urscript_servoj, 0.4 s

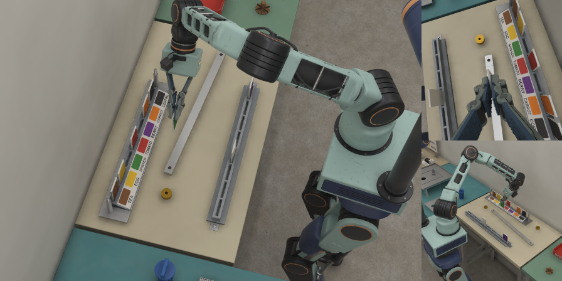R joints -33 52 -57 100 70 82 35, 519 80 1010, -5 49 -87, 100 10 -1, 3. Torso joints 436. Base. Camera 122 1053 2585, 15 -50 -85, -94 -33 3
servoj([-0.5818, 0.9050, -1.0029, 1.7440, 1.2158, 1.4364, 0.6033])
rq_move(250)
set_torso([0.436])
set_base([0.000, 0.000, 0.0000])

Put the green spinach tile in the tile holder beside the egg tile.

servoj([-0.5909, 0.9977, -0.9264, 1.4804, 1.2769, 1.4265, 0.8342])
rq_move(255)
